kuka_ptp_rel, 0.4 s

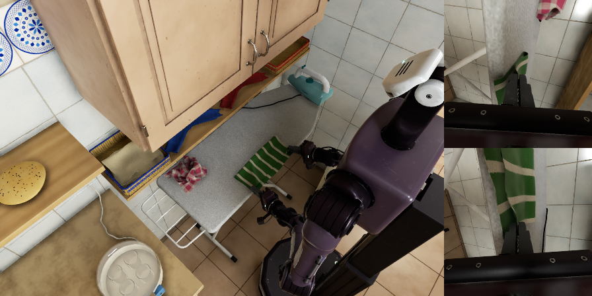R joints -12 44 -56 88 44 -3 -43, 411 -246 896, 91 9 -40, 40 0 92, 2. L joints -6 21 -67 80 52 -1 -59, 404 53 906, 94 -18 -30, 31 -1 95, 2. Torso joints 945. Base. Camera 51 623 2140, 40 -42 -81, -74 -67 -2

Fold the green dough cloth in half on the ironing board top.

R: PTP_REL {A1 0.03, A2 -0.16, A3 0.06, A4 -0.04, A5 0.29, A6 0.22, A7 -0.13}
R: GRIP(0.4)
L: PTP_REL {A1 0.04, A2 0.01, A3 0.02, A4 0.01, A5 -0.06, A6 -0.05, A7 0.02}
L: GRIP(0.4)
